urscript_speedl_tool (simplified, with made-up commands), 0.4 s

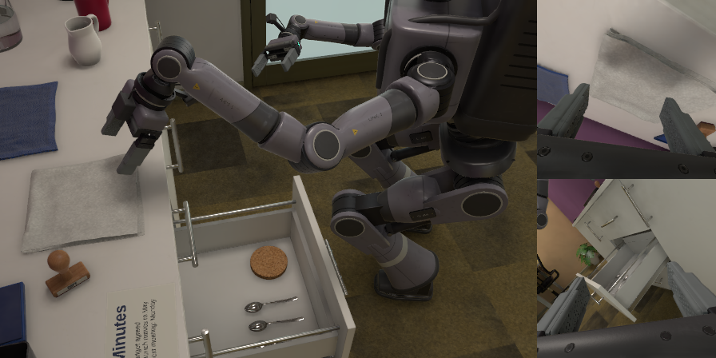R 5 869 1263, -40 8 -91, -81 44 39, 94. L -270 646 689, -57 82 -13, 44 16 -88, 86. Camera 1181, 0 73 69, 100 0 0

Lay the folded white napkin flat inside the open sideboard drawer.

right: speedl(in_tool([0.000, 0.000, 0.000, 0.00, 0.00, 0.00]), a=5)
right: rq_move(0)
left: speedl(in_tool([-0.102, 0.013, 0.075, -0.01, -0.11, 0.57]), a=5)
left: rq_move(22)
